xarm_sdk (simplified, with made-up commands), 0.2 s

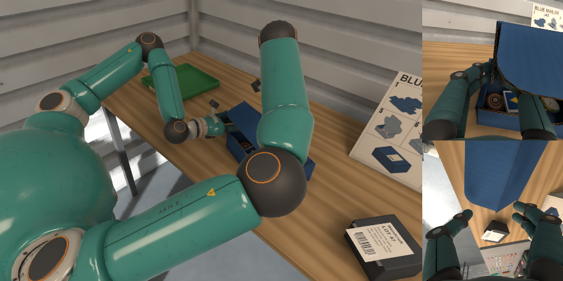R 590 -96 1012, 17 -13 -98, 95 29 12, 71, tips 0 -44 146, 12 44 147, -12 43 147. L 602 109 914, 98 7 -19, 9 -99 9, 0, tips 0 8 145, 12 -6 147, -12 -7 146. Base. Camera 215 -473 1424, 32 68 -65, 90 -43 0
right.set_servo_cartesian([590.0, -95.9, 1012.0, 172.7, 10.2, 106.0])
right.set_gripper_position(478)
right.move_thumb(0.0, -44.5, 145.6)
right.move_index(11.5, 43.6, 146.5)
right.move_middle(-11.5, 43.4, 146.9)
left.set_servo_cartesian([602.5, 109.4, 913.9, 155.2, -77.9, 29.6])
left.set_gripper_position(0)
left.move_thumb(0.0, 7.6, 144.6)
left.move_index(11.5, -6.3, 146.5)
left.move_middle(-11.5, -6.9, 146.2)
base.move(0.0, 0.0, 0.0)

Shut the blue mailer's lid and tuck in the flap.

right.set_servo_cartesian([592.3, -66.1, 1011.7, 175.8, 5.4, 99.2])
right.set_gripper_position(481)
right.move_thumb(0.0, -45.1, 145.5)
right.move_index(11.5, 43.9, 146.5)
right.move_middle(-11.5, 43.0, 146.9)
left.set_servo_cartesian([602.7, 109.1, 913.5, 154.8, -77.9, 29.9])
left.move_thumb(0.0, -11.1, 134.0)
left.move_index(11.5, 10.9, 137.8)
left.move_middle(-11.5, 9.0, 138.5)
base.move(0.1, 0.2, 0.0)
